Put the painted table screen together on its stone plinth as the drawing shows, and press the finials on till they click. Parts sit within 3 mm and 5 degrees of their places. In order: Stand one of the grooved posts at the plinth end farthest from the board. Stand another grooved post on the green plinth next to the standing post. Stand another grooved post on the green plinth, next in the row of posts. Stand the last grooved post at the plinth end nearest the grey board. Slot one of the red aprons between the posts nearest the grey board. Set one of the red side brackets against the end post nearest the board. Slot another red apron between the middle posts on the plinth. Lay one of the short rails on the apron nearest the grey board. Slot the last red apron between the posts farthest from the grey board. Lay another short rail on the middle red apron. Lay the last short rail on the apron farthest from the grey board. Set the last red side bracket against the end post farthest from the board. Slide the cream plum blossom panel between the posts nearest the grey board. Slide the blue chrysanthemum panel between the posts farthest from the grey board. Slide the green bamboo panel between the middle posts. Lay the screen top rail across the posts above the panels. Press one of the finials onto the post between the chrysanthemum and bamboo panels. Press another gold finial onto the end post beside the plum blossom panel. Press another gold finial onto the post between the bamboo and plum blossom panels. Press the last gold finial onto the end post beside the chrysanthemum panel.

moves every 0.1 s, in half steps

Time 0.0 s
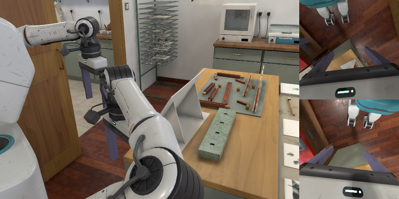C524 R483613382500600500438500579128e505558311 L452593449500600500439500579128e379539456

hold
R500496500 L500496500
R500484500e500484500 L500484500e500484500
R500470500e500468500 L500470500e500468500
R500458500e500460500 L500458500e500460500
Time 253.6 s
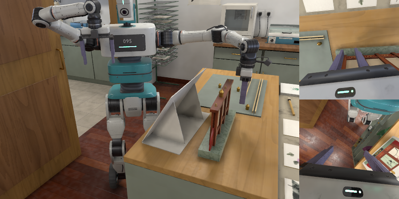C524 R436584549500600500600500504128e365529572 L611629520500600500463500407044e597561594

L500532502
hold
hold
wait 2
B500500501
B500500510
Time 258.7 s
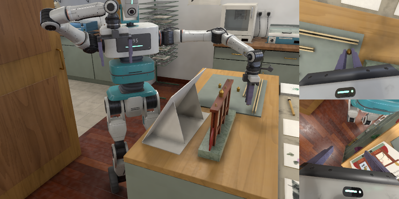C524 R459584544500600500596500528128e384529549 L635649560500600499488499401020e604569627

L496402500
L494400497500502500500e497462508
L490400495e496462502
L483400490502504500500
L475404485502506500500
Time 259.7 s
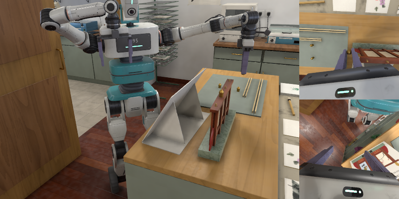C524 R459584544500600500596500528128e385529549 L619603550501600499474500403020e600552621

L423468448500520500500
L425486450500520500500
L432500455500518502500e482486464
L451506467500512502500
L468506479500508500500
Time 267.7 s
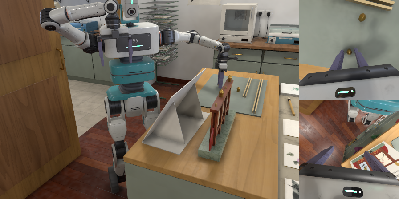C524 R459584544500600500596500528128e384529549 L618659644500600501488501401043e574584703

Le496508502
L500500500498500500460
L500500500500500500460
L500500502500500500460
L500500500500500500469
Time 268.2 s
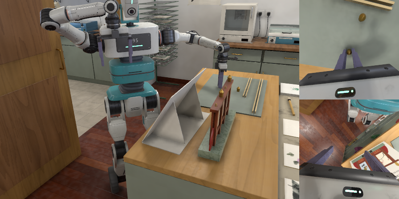C524 R459584544500600500596500528128e384529549 L618659644500600500488500401020e573585703

hold
L500500500
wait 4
L500462498
L499422492e504488500
L492406475500502500500e515490491
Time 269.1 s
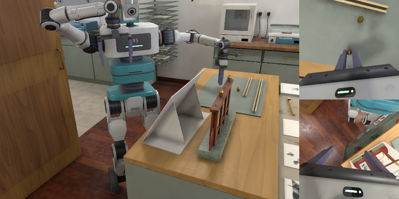C524 R459584544500600500596500528128e384529549 L618651643500600500488500401020e573584704

L488406457500504500500e532474479
L486418436502506500500e548464467
L482434420502506502500e557456455
L479446407500506502500e560458444
L476454403500506500500e559478434
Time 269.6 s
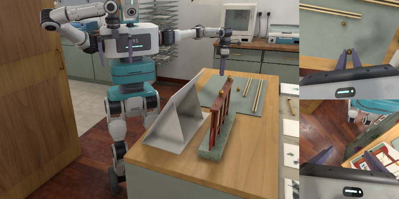C524 R459584544500600500596500528128e385530549 L613630625500600501483501401020e586575693

L476458401498508500500e556490427
L476458403498508502500e555488417
L478456403500506500500e549488410
L478458403500506500500
L478456401498508500500
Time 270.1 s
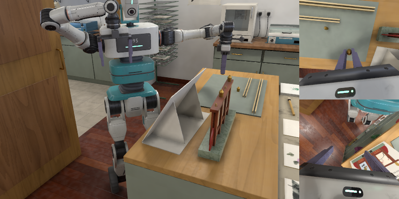C524 R459584544500600500596500528128e384529549 L607618597500600501476501403020e601571669

L476458403498508500500
L476456403498508500500
L478456403500506500500e510476399
L478458403500506500500
L478456403498508500500
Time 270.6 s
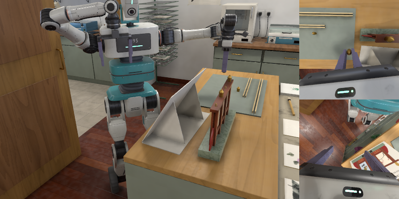C524 R459584544500600500596500528128e385529549 L600606571499600501470501405020e605565640

L478458403498508500500
L478458403498508500500e477454405
L476458403498506500500e468438416
L476454403498506498500e456430415
L478456403498508498500e446440412
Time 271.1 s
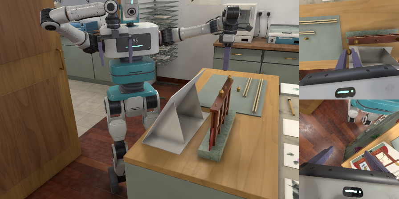C524 R459584544500600500596500528128e385529549 L594594544499600501463501407020e597552614

L480458403498508498500e439458411
L479468405498506500500e431474407
L479478407498506500500e419482405
L480514418498506498500e428498420
L485552432498506498500
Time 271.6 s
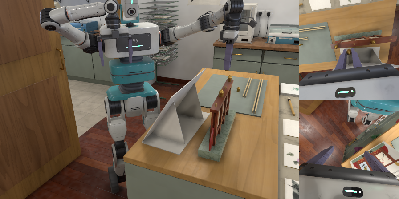C524 R458584544500600500596500528128e385529549 L588588518499600501457500410020e577545588

L494562457
L500550482
L500532496
L500518500
L500510500
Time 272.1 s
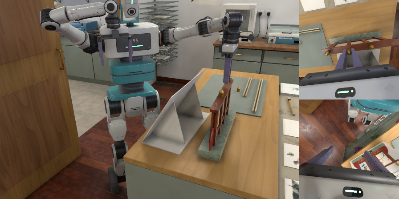C524 R459584544500600500596500529128e384529549 L587600513500600500456500410020e576550585

L500504500
hold
L500500502
hold
hold
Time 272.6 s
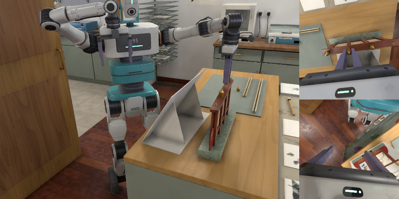C524 R459584544500600500596500528128e384529549 L587600513500600500456500410020e576550585

L498508500
L498514502
L500516502
L500514502
L500514500
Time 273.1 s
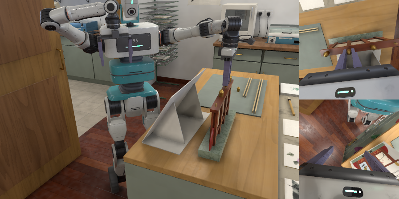C524 R459584544500600500596500528128e384529549 L586604513500600500456500410020e578552586

L500512500
L500508500
hold
hold
hold
L500508500
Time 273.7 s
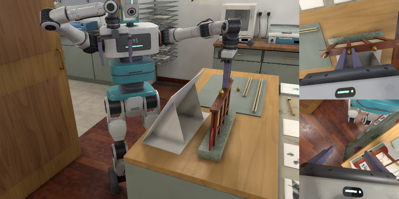C524 R459584544500600500596500528128e384529549 L586605513499600500456500410020e579553586

L500516500
L500520500
L502526500
L502530500
L502534500
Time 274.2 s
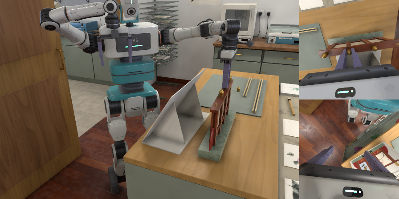C524 R458584545500600500596500529128e384529549 L586606513500600499456499410020e579553587

hold
hold
L504518500
L504504502504500500518
L502502502
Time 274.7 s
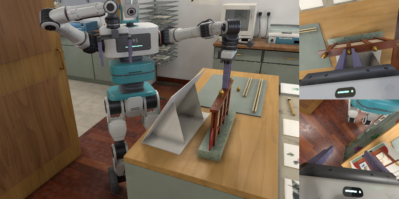C524 R458585544500600500596500528128e384529549 L586606513499600499456499410020e579553587

hold
hold
L500500500
hold
L500494500
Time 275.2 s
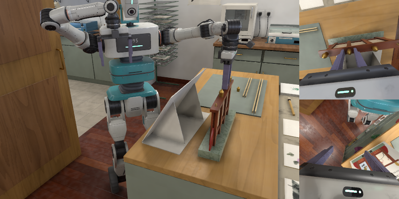C524 R459584544500600500596500528128e384529549 L586607513500600500456500410038e579553587

L500462500
L502430502500500500506
L508416519
L518422538500498500500
L536458564500494500500
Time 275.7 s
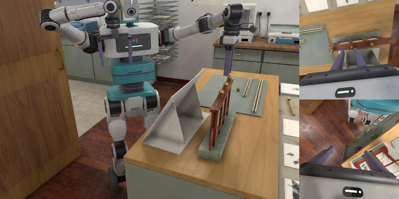C524 R458584544500600500596500528128e384529549 L588590517500600500457500410038e577546588

L544498585500492500500
L549520593502492500500
L547524591502492502500
L545528591502492502500
L545532591500492500500
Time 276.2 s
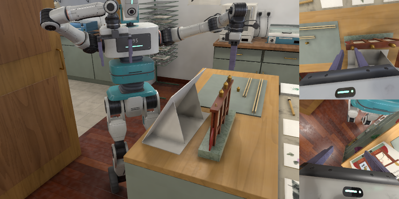C524 R459584544500600500596500528128e384529549 L601593542500600500464500407044e596550612

L545534589500492500500
L546536587502492500500
L544540587502494500500
L544542585502494500500
L544544585502492500500
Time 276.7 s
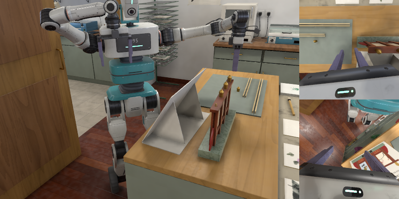C524 R459584544500600500596500528128e384529549 L612602563500600500469500405044e604560637

L544546585502492500500
L542548583502494500500
L542548581500494500500
L542550581500492500500
L540554580502492500500
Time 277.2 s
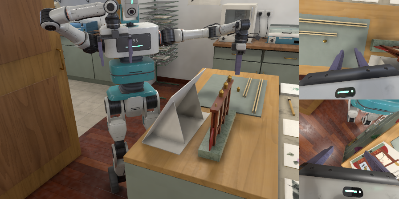C524 R459584544500600500596500528128e384529549 L625617589500600500477500403044e604569658

L540554578502494500500
L540556578500494500500
L540558578500494500500e476532556
L540558578500494500500
L539558574500494498500
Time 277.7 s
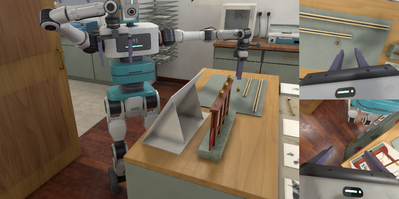C524 R459584544500600500596500528128e384529549 L636633611499600500483500401044e598577674

L537558572502494498500
L528548557500494500500
L522534540500494500500
L514522525
L509512515
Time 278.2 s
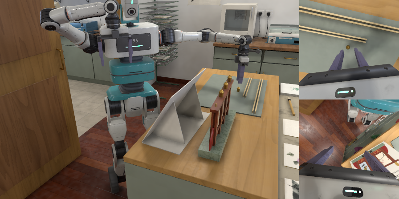C524 R459584544500600500596500528128e384529549 L644644625499600500488500401044e595579681

L503506506
L502502504
hold
L500500500
hold
hold
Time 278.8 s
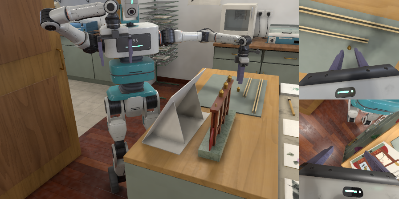C524 R459584544500600500596500528128e384529549 L644645626500600500488500401044e594579682

L498520498
L498540498498500498500
L500546498e498510502
L500542500
L500540500
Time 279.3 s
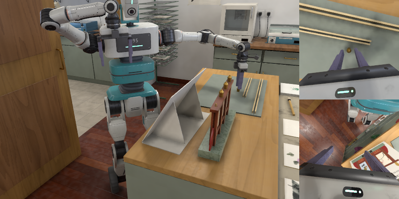C524 R459584544500600500596500529128e384529549 L644655625501600500488500401044e594580682

L500536500
L502522500
hold
hold
L498498500500500500460
L498500500500500500460
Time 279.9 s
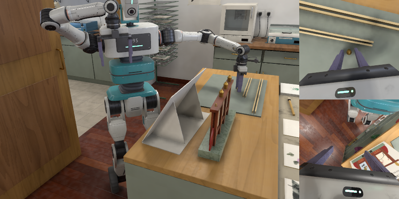C524 R459584544500600500596500528128e384529549 L644659625501600500488500401044e594580681

L500500500500500500460
hold
hold
L500500500500500500475
hold
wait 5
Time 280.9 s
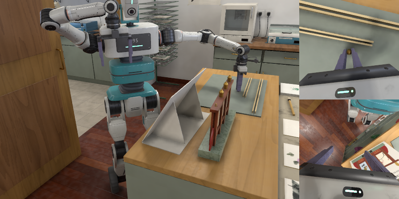C524 R459584544500600500596500528128e384529549 L644659626501600500488500401020e594580681

L500466496500502500500
L501430490
L505416472502506500500
L507418452502512500500e522488462
L510422439502514500500e527484448
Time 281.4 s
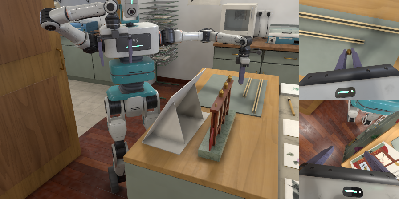C524 R458584544500600500596500528128e384529549 L645643619501600500482500402020e597578677

L513424435500514500500e528478442
L511424433500514500500
L511424433500516500500
L511426433500516500500
L511428435500514500500
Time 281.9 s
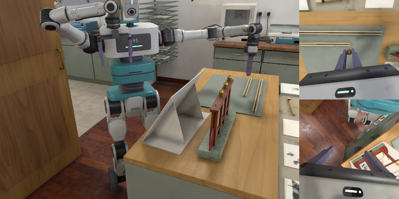C524 R459584544500600500596500528128e384529549 L648622601500600500469500405020e604570660

L511426435500514500500
L511426433500516498500
L511426433500516498500e498450417
L512428437500514498500
L511438447500512498500
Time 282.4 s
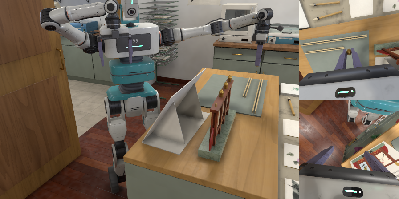C524 R459584544500600500596500528128e385529549 L651601583500600500455500411020e604558637

L506456458500510500500
L504476478
L503492494
hold
hold
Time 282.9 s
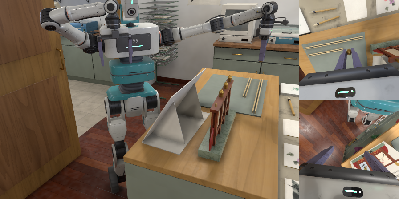C524 R459584544500600500596500529128e385529549 L652595577500600500451500413020e602553627

B500500499
B500500494
B500500484
B500500471
R498500500 L498500496 B500500460
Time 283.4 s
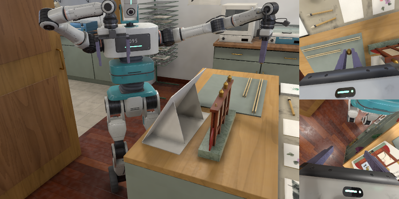C524 R454584545500600500597500524128e380529553 L649595569500600500447500415020e601553621

B500500450
R498500500 L498498498500502498500 B500500441
L498498500 B500500434
B500500429
L498500498 B500500426
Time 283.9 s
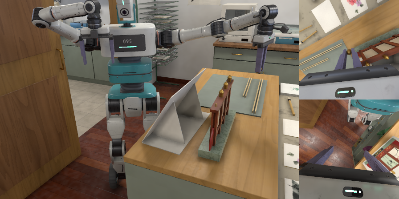C524 R433584550500600500600500501128e363530575 L628595528501600500428500430020e594553590

B500500424
B500500425
B500500427
B500500431
B500500437
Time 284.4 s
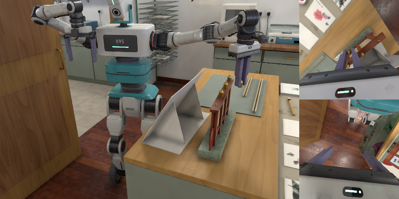C524 R410584563500600500596500473128e350530607 L590595486501600500412501453020e575553556

L502498500 B500500445
B500500454
L502500502 B500500464
B500500475
L504500500 B500500487
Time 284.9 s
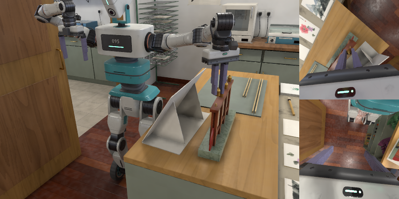C524 R399584573500600500590500457128e346530626 L564595469501600500405501468020e561553539

R502500498 L504500500500498502500
hold
hold
hold
hold
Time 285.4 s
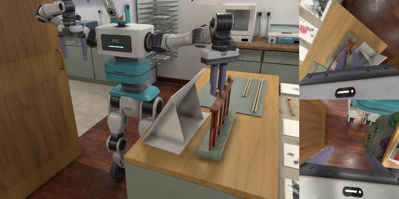C524 R399584574500600500590500457128e346530626 L564595468500600500405500468020e561553539

L504514500
L508526501
L506524503
L502514500
L500506500
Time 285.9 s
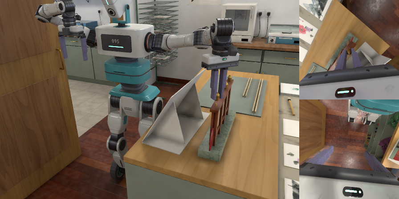C524 R399584574500600500590500457128e346530627 L565600468500600500405500468020e563556540

hold
hold
hold
hold
L498508498
L498516498
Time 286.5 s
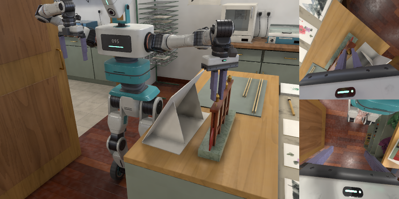C524 R398584574500600500590500457128e346530627 L565601468500600500405500468020e563556540

L500518498
L500516500
L498514500
L498510500
L500506500
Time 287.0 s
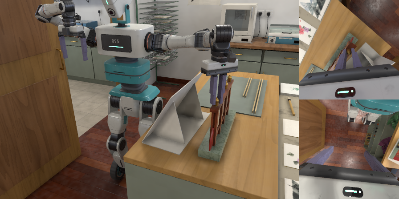C524 R399584574500600500590500457128e346530627 L564605468500600500405500468020e564558540

hold
hold
hold
L500508500
L500516500
L500520500
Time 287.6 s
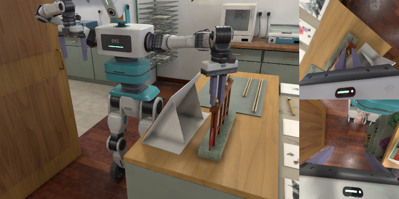C524 R398584574500600500590500457128e346529627 L564606468500600499405500468020e565559541

L502526500
L504530498
L504532498
hold
hold
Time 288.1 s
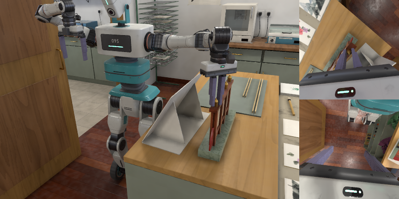C524 R398584574500600500590500457128e346530627 L564607468500600498405499468020e565559541

hold
L506516499
L506504499504498498517
L504502498
hold
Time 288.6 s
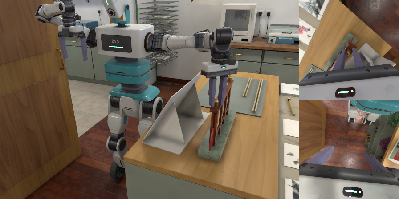C524 R398584574500600500590500457128e346530627 L564607468500600500405500467037e564559540

hold
L500492500
L498462502
L489430505
L458428518
